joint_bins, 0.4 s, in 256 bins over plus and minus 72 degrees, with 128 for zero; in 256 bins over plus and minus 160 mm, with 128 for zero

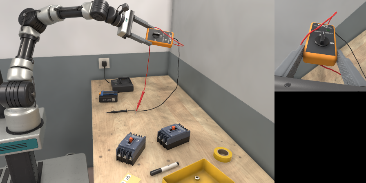R joints -78 42 -110 101 -93 -50 1, 642 60 439, 89 8 -45, -33 -57 -75, 76. Torso joints 196. Camera 258 -973 617, 27 88 -40, 96 -29 0

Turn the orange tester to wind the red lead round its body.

134 120 134 111 105 116 93 131 128
